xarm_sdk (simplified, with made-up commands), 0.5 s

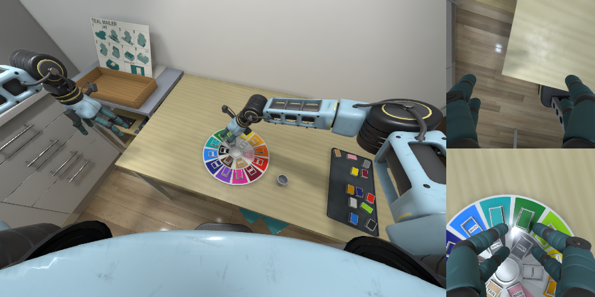R 529 0 77, 23 36 -91, 84 -54 0, 31, tips 19 -24 131, 19 23 131, -19 23 131, -19 -23 131. L 439 444 195, 0 0 -100, 0 -100 0, 112, tips 19 66 131, 19 -66 131, -19 -66 131, -19 66 131. Base. Camera 122 5 611, 52 3 -85, 5 -100 0
right.set_servo_cartesian([529.3, -0.4, 77.4, 179.9, -25.0, 57.5])
right.set_gripper_position(234)
right.move_thumb(18.6, -23.5, 131.2)
right.move_index(18.6, 23.4, 131.2)
right.move_middle(-18.6, 23.3, 131.2)
right.move_ring(-18.6, -23.3, 131.4)
left.set_servo_cartesian([439.1, 443.8, 195.0, 179.9, 0.1, 0.0])
left.set_gripper_position(850)
left.move_thumb(18.6, 66.1, 131.0)
left.move_index(18.6, -66.1, 131.0)
left.move_middle(-18.6, -66.1, 131.0)
left.move_ring(-18.6, 66.1, 131.0)
base.move(0.0, 0.0, 0.0)

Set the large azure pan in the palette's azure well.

right.set_servo_cartesian([520.5, -138.9, 85.1, 180.2, -24.7, 38.3])
right.set_gripper_position(235)
right.move_thumb(18.6, -23.9, 131.1)
right.move_index(18.6, 24.0, 131.1)
right.move_middle(-18.6, 23.6, 131.3)
right.move_ring(-18.6, -23.2, 131.4)
left.set_servo_cartesian([439.1, 443.9, 195.0, 180.0, 0.1, 0.0])
base.move(0.0, -0.1, 0.0)
